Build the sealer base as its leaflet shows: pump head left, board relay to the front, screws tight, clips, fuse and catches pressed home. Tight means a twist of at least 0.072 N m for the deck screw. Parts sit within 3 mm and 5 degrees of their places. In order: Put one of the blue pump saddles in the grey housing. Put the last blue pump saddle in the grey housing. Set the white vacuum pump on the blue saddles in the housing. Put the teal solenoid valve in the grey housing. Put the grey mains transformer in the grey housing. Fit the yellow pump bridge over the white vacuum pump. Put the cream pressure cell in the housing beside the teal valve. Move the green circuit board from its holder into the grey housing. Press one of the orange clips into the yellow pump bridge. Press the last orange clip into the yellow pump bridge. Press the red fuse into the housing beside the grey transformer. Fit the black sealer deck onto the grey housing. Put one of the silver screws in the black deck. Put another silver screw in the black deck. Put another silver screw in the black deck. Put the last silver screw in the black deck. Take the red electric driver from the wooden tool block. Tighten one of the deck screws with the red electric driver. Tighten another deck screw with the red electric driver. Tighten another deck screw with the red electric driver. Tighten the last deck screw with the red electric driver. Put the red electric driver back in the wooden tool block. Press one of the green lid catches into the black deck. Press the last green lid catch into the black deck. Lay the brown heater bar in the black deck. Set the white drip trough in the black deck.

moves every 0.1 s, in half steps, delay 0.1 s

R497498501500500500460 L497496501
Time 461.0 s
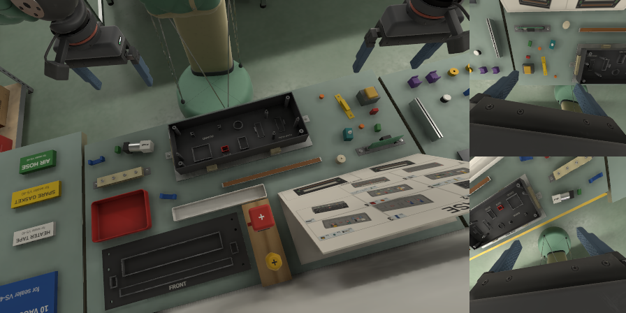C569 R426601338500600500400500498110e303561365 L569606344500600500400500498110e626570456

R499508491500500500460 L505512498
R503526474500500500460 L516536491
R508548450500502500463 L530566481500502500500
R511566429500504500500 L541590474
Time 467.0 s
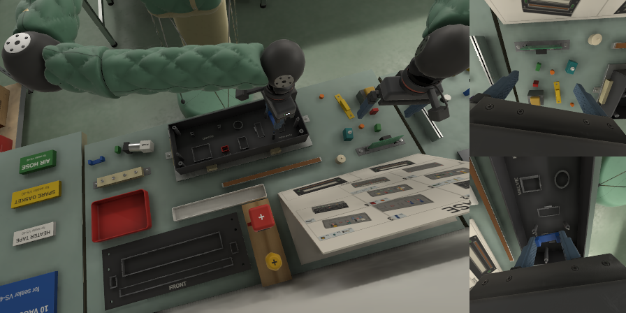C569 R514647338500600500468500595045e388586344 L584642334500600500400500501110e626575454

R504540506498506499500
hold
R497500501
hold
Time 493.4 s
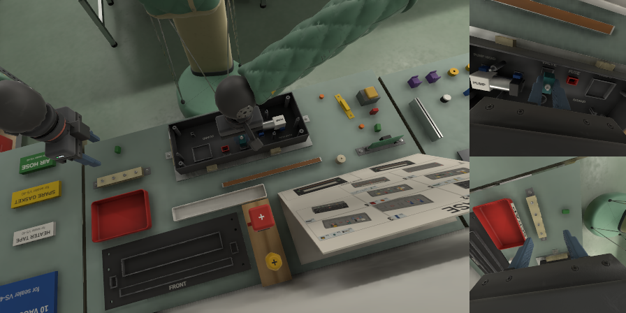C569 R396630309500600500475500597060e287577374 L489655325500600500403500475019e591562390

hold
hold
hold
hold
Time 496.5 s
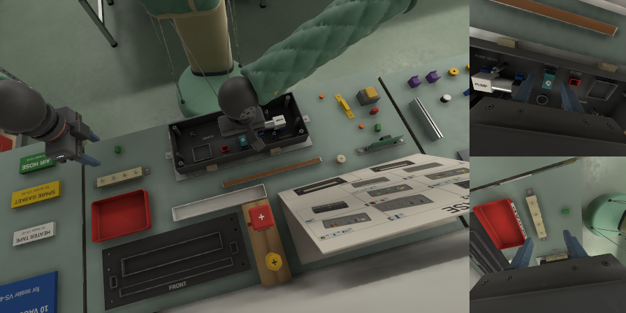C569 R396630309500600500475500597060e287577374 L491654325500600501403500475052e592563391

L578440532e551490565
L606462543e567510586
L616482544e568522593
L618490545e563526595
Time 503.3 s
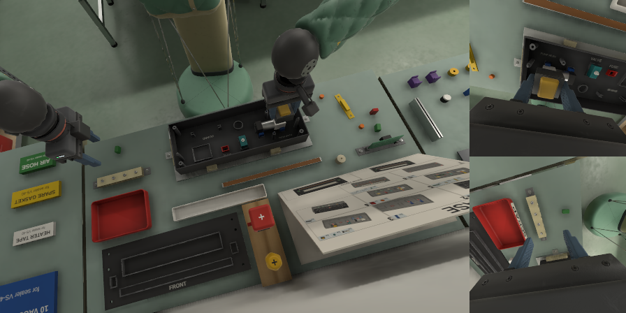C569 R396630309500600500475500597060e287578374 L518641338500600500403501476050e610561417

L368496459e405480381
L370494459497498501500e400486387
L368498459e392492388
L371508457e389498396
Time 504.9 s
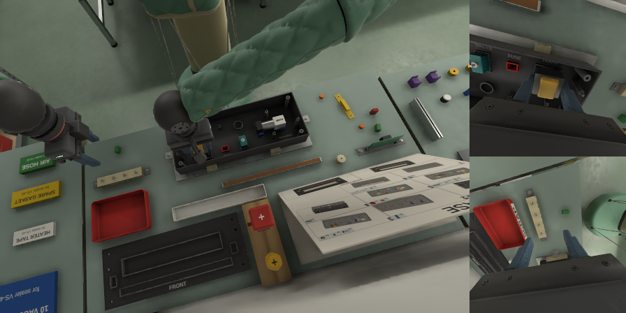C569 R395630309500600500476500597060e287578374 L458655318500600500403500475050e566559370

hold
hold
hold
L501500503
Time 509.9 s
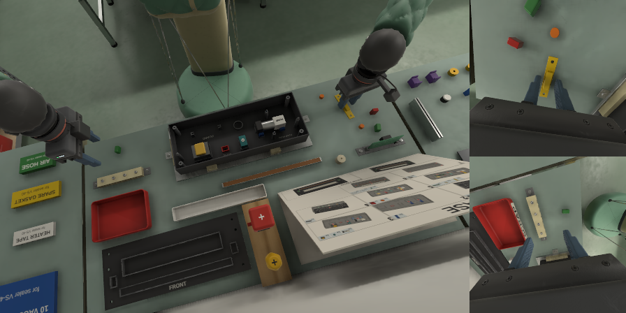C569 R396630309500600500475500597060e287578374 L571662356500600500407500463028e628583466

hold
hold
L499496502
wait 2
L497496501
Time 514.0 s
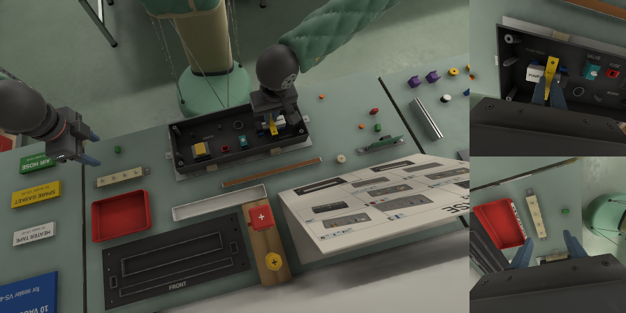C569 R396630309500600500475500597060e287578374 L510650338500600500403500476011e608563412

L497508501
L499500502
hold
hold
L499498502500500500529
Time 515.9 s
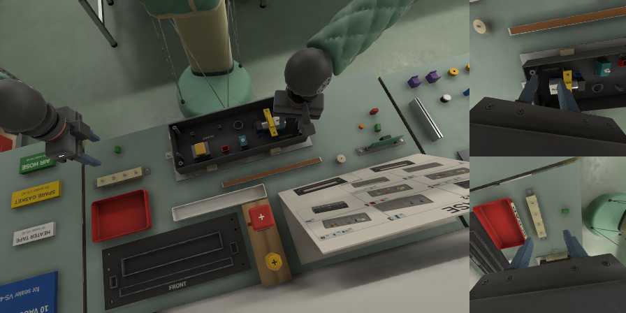C569 R396630309500600500476500597060e287578374 L526646330499600500402499519040e612564419

L564496466499566497500e502506501
L564498466500566500500e498504495
L564498466500566500500e499508496
L567500462498568499500e498512493
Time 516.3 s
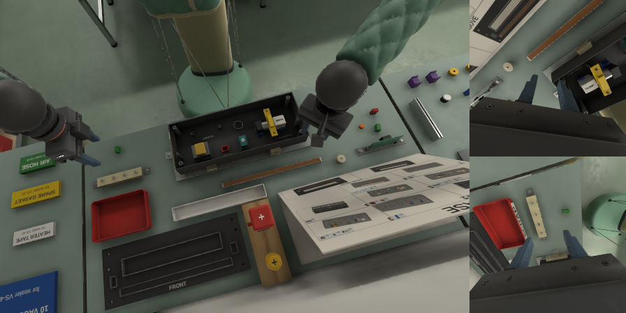C569 R396630309500600500475500597060e287578374 L540646322500600500423499564040e614566422

L571506462499566497500e497510490
L571514462499562497500e495512485
L553520470498548499500e493512483
L535524481498532499500e490508480
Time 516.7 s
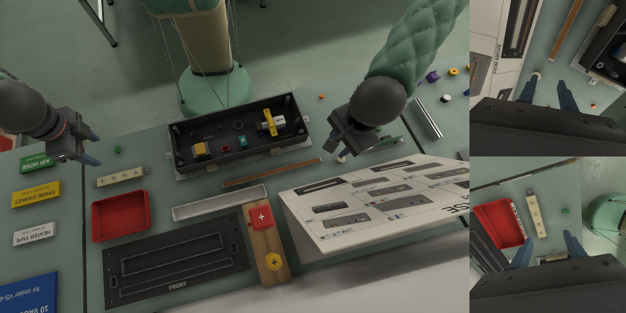C569 R396630309500600500475500597060e287578374 L555648313500600500461500592040e615568423

L515516493499516497500e492506482
hold
L499494502500502500500
L499496502
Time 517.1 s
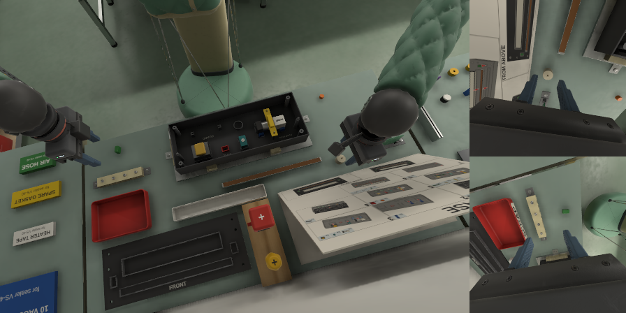C569 R396630309500600500475500597060e287578374 L560652310500600500475500597040e615569422

hold
L497500501
L499518502500498500500
L499536504
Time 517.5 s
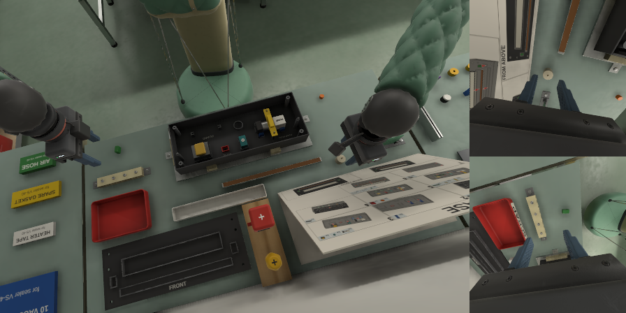C569 R396630309500600500475500597060e287578374 L560652310500600500476500597040e615569422

L499546504
L497542501
L497522501
hold
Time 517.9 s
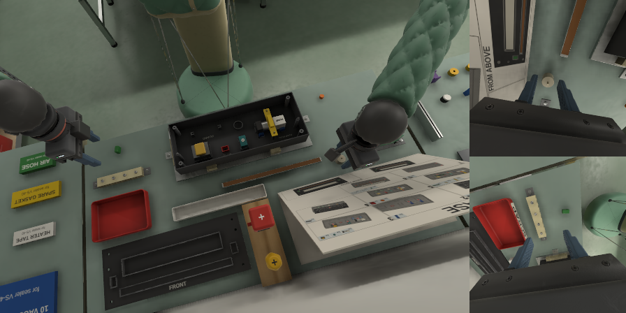C569 R396630309500600500475500597060e287578374 L560660310500600500475500597040e614572421

hold
hold
hold
hold
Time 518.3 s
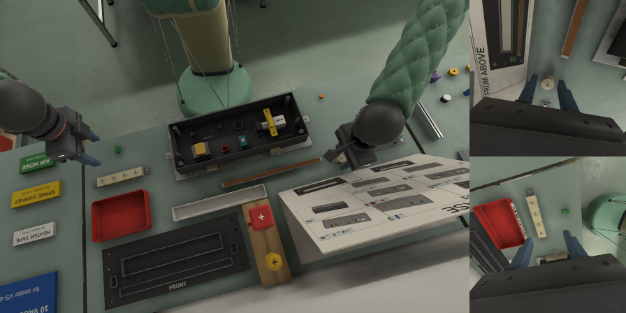C569 R396630309500600500475500597060e287578374 L560662310500600500475500597040e614573421

L499498502500500500460
hold
hold
hold
hold
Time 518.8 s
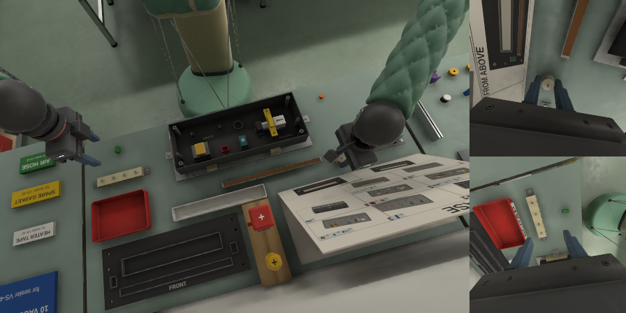C569 R396630309500600500475500597060e287578374 L560662310500600500475500597023e614573421

hold
L497486501500498500500e491492484
L497468503500496500500
L487442506500486500500
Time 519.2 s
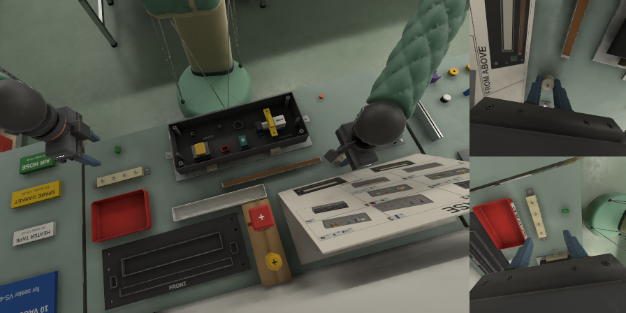C569 R396630309500600500475500597060e287578374 L560661310500600500474500597022e614572421

L470418513500472500500
L442422524501458498500e491476488
L412446538501448498500e485474477
L394474545500442500500e480480467
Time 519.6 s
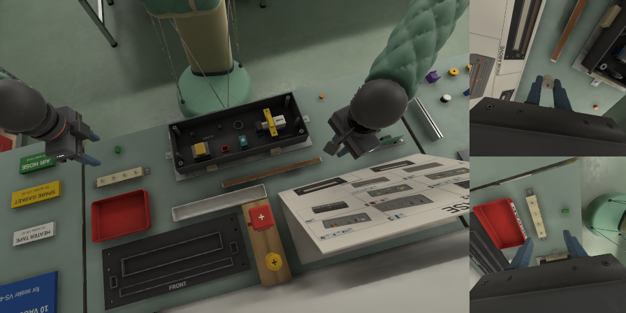C569 R396630309500600500476500597060e287578374 L551647314500600500452500588022e614568422

L386490546500436500500e476484460
L387496546500434500500e475486457
L387498546501432503500e469486450
L390496545501432503500
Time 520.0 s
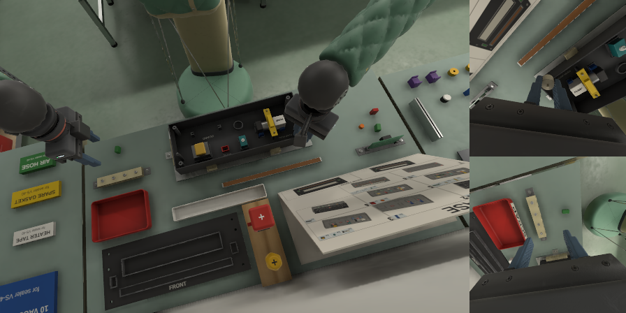C569 R396630309500600500476500597060e287578374 L531645322501600499421501561022e611564417

L387498546500432500500
L382498549500432500500e454482434
L382498549499436502500e448480432
L392510546499444502500e446490432
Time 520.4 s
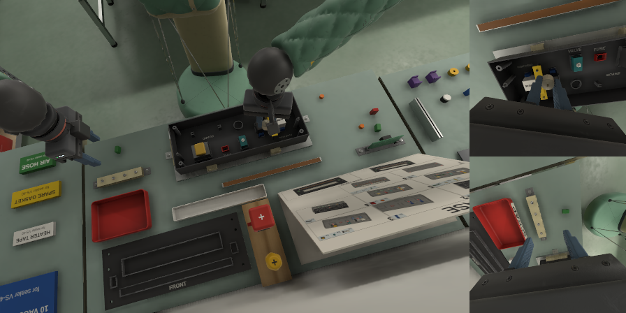C569 R396630309500600500475500597060e287578374 L507645332501600500401501515022e604560407

L400530542500448500500e447500430
L427544531502462501500e452512438
L464548517501478503500e473520463
L492534505499490502500e488520481
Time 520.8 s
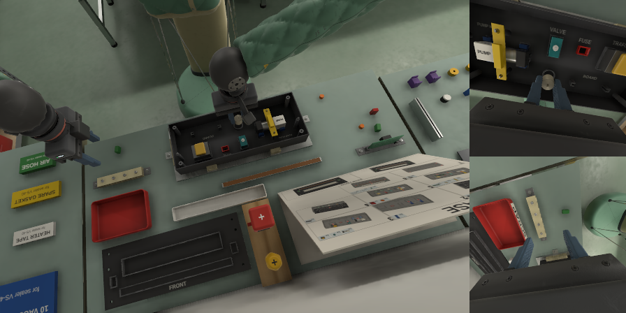C569 R395630309500600500475500597060e287578374 L486652340501600501403501478022e594558394

L501514503
hold
hold
hold
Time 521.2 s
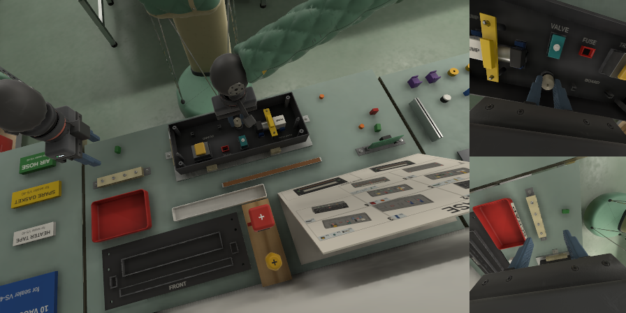C569 R396630309500600500475500597060e287578374 L486656341500600500403500475022e593560393

L501502503
L501506504
L501510504
L499510502
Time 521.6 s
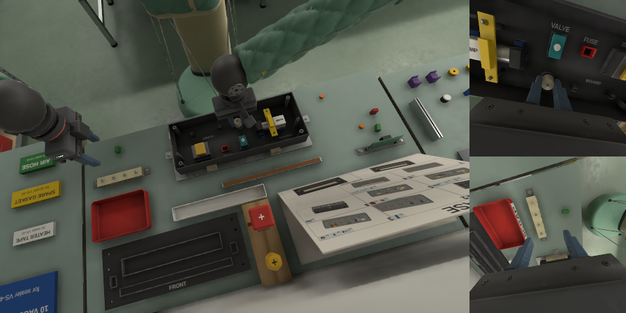C569 R395630309500600500476500597060e287578374 L486657341500600500403500475022e593561393

L499510502
L499508502
hold
hold
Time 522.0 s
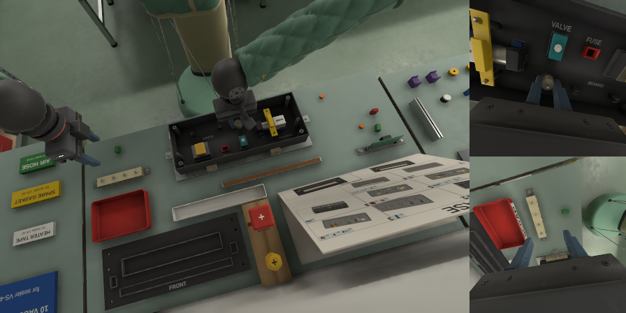C569 R396630309500600500475500597060e287578374 L486660341500600500403500475022e593562392

hold
L499498502500500500513
hold
L500496500
hold
L499496502
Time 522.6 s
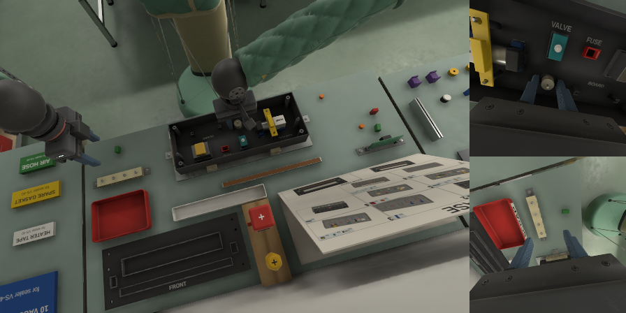C569 R396630309500600500475500597060e287578374 L486660341500600500403500475035e593562392

hold
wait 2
L499480502
L504458501500502500500
L524438498500512500500e515478523
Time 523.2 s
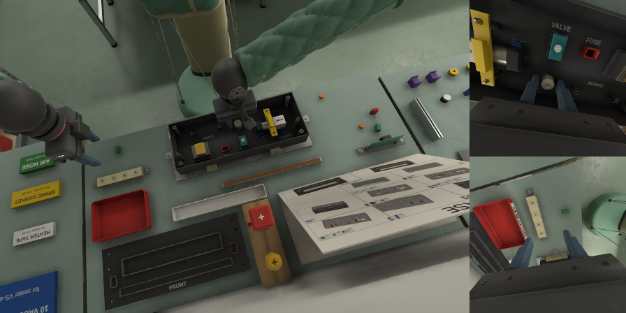C569 R396630309500600500475500597060e287578374 L486658341500600500403500475035e593562392

L551430493498524499500
L586442486498536499500
L611466483500544500500e555512571
L624486481502550501500e553518572
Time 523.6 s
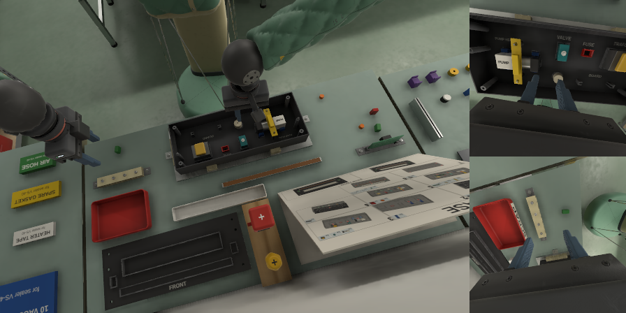C569 R395630309500600500475500597060e287578374 L496646339500600499400500491035e601558403

L625492479500554500500e546522568
L625496479499558497500
L624496481499560497500
L621496482501560498500e528526551
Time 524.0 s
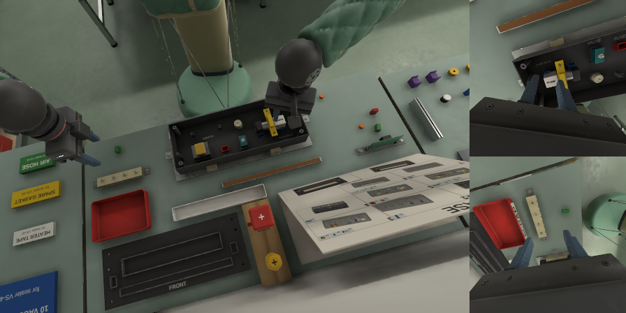C569 R396630309500600500476500597060e287578374 L519644335499600500403499525035e613563420

L622496480501560498500e522518544
L623496478498562499500e520516544
L620496480498560499500e515514535
L622496480499556497500
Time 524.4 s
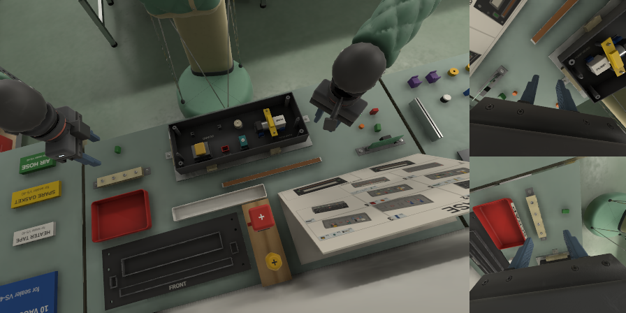C569 R396630309500600500475500597060e287578374 L549644330499600500427500568035e620568434

L621498482501554498500
L622500480501550498500
L613504481499542497500e502506505
L588508485499530497500
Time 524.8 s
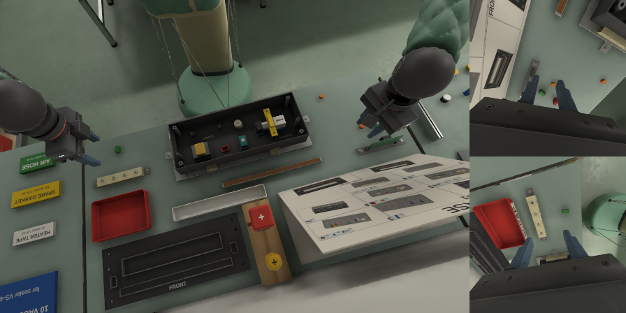C569 R396630309500600500476500597060e287578374 L576644325499600500460499591035e623572442

L558510491499520497500
L527506497
hold
L497496501500500500500
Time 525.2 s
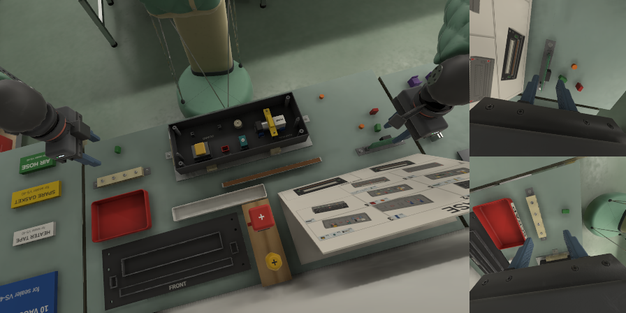C569 R396630309500600500475500597060e287578374 L590647323500600500475500597035e624573445

hold
hold
L497518501498500499494
L498538499
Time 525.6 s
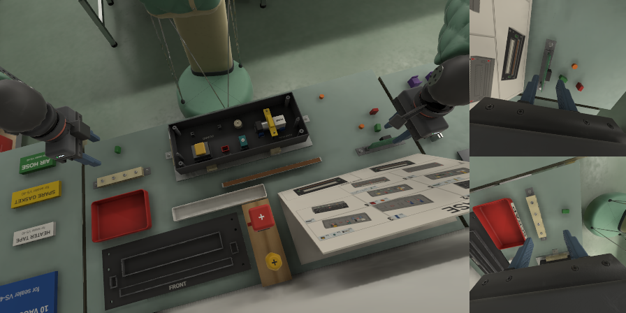C569 R396630309500600500475500597060e287578374 L590647323500600500475500597035e623573444

L498546499
L497538501
L499520504
L499504504
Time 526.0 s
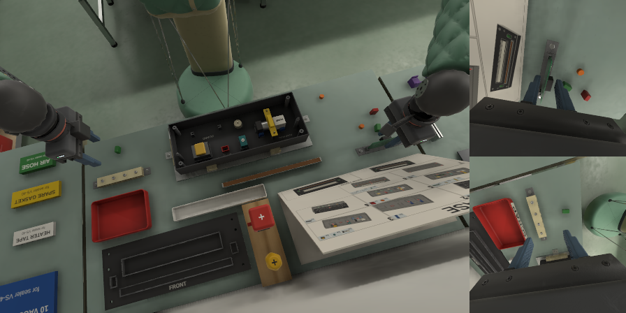C569 R396630309500600500475500597060e287578374 L590656322500600499475500597029e623575443

hold
hold
L497496501501500498471
hold
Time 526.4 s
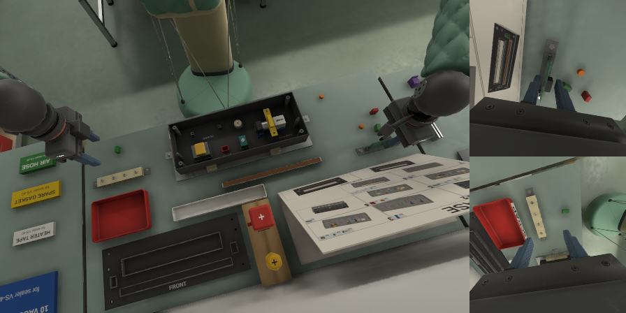C569 R396630309500600500475500597060e287578374 L590657322500600499475501597029e623576443

hold
hold
L499494502
L499478502
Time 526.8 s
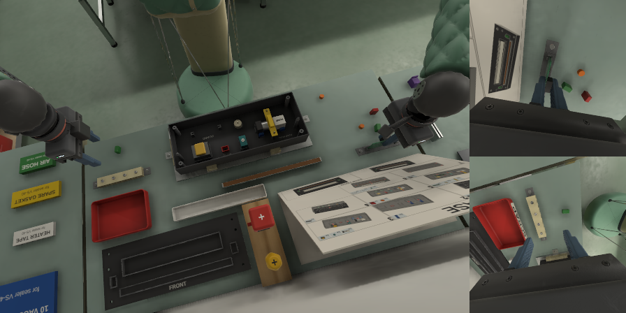C569 R396630309500600500475500597060e287578374 L590657322501600500475501597012e623576443

L494456504e495482490
L470436506
L440424508
L406438513502500501500
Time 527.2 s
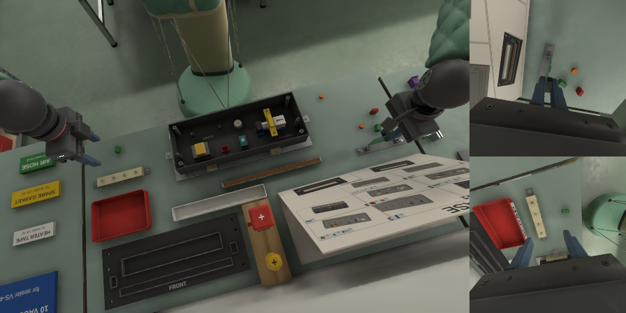C569 R396630309500600500476500597060e287578374 L588650323501600499475501597012e623573444

L382460515
L371482515e480476448
L369490514e477476441
L373494516e474478437
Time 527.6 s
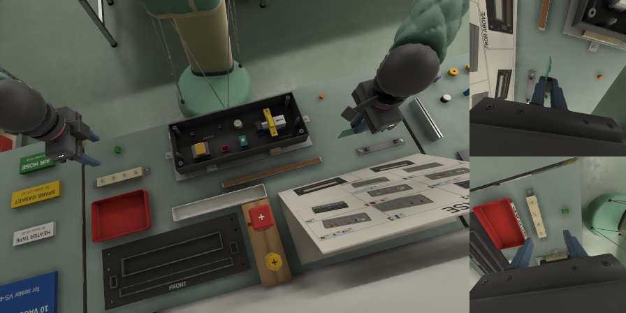C569 R396630309500600500476500597060e287578374 L565641325501600500475500597012e621570438

L370498519e470478432
L370496517e466478428
L369496516e459480419
L372498518e455482418
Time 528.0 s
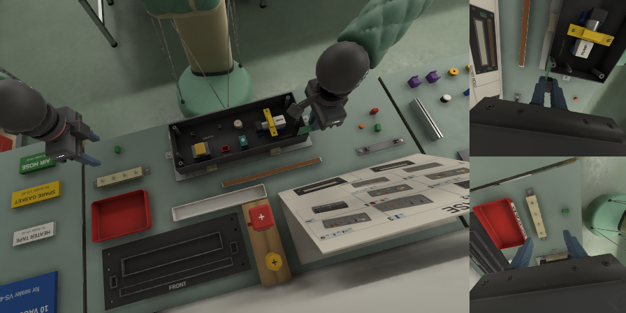C569 R396630309500600500475500597060e287578374 L538641328501600500475500597012e616565426

L370498517e448480413
L370496517e443478411
L370496517e435478408
L371496517e431480409
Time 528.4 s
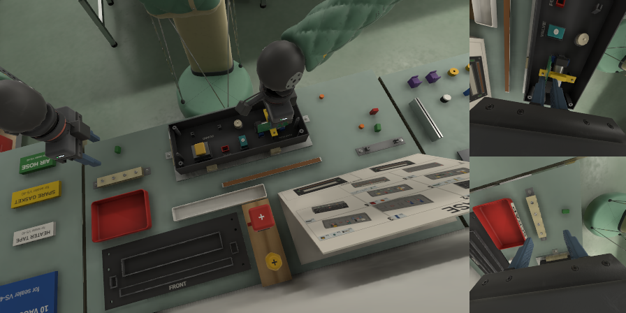C569 R396630309500600500475500597060e287578374 L511641331501600500475500597012e606560410

L370498517e425482409
L369500516e417486406
L371502517e410488408
L377512517e408494413
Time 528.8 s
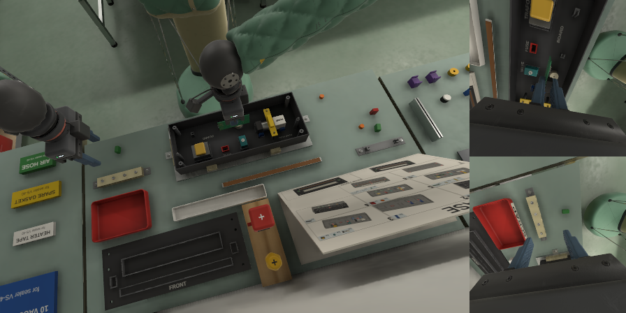C569 R396630309500600500475500597060e287578374 L484641335501600500475500597012e591555392

L390522516
L428530512
L468534505
L492524504
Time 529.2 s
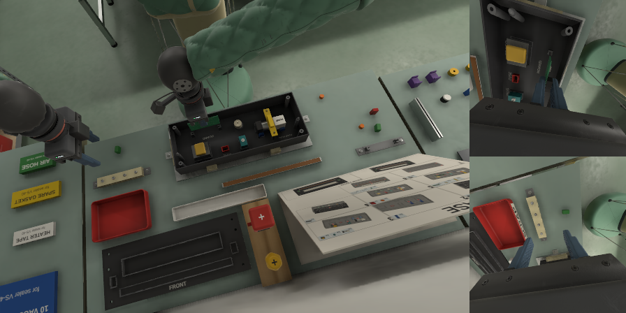C569 R395630309500600500475500597060e287578374 L461646337501600500475500597012e575554378

L501508503
hold
hold
hold
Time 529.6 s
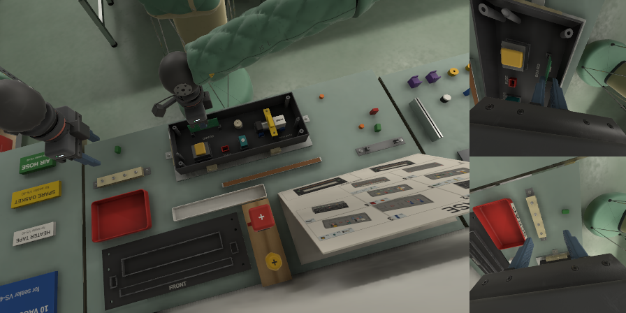C569 R395630309500600500475500597060e287578374 L460650338500600500475500597012e574556376

hold
L502498501
L504498501
hold
hold
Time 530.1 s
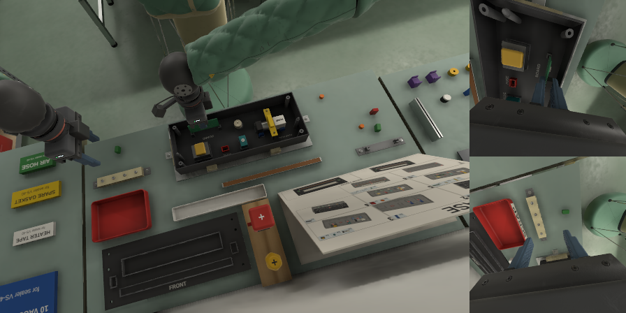C569 R395630309500600500476500597060e287578374 L460650337500600500475500597012e574556376

L499496502500502500500
hold
L500500500500500500500
L500506500
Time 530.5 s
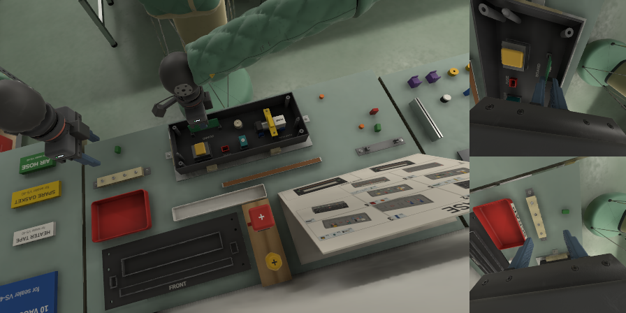C569 R395630309500600500475500597060e287578374 L460650337500600500476500597012e574556376

L500510500
L502516501
L502520501e493512491
L499520502
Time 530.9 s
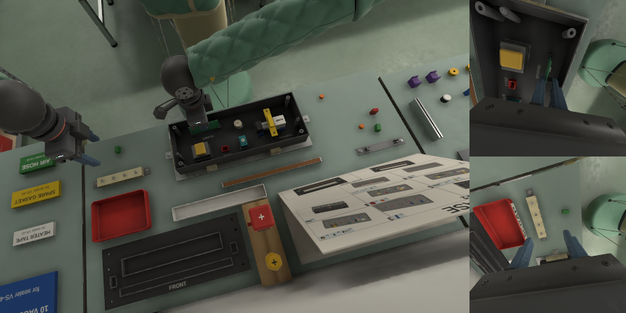C569 R395630309500600500475500597060e287578374 L460652337500600500475500597012e574558376

L499512502
L501506503
hold
hold
L501498503500500500511
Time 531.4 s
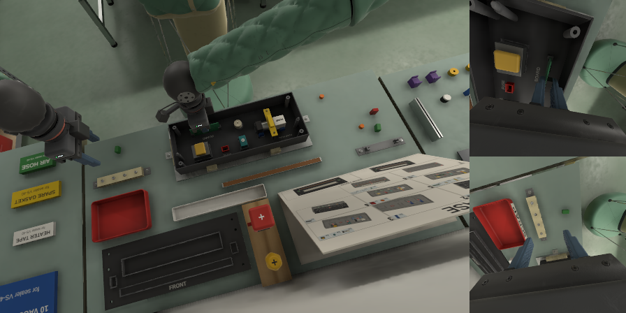C569 R395630309500600500475500597060e287578374 L460655337500600500475500597012e573559375

hold
L499496502
hold
hold
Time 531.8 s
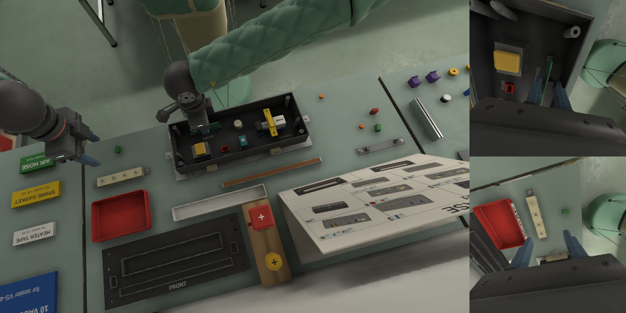C569 R395630309500600500475500597060e287578374 L460655337501600500475500597023e573559375

hold
hold
L502498501
hold
hold
